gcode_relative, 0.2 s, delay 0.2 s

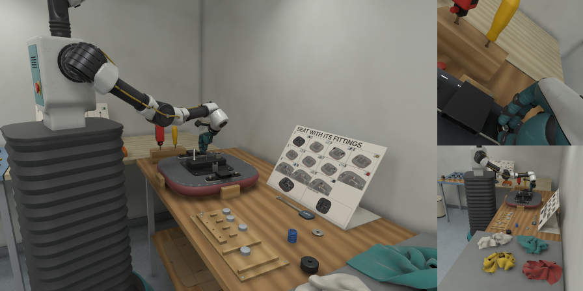R 603 -39 71, -4 11 -99, 26 96 10, 8, tips 14 35 125, 24 56 125, 6 60 125, -10 41 61, -22 40 55. Base. Camera -282 -1133 473, 65 72 -26, 74 -67 2

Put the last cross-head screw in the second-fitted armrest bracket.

G91 G1 X0.0 Y0.0 Z0.0 A0.0 B0.0 C0.0 S20.2
M100 (thumb) 0.9 0.6 0.1
M100 (index) 0.5 -1.6 -0.1
M100 (middle) 0.0 -3.4 0.0
M100 (ring) 0.0 -0.1 1.5
M100 (little) -0.2 -0.1 1.5
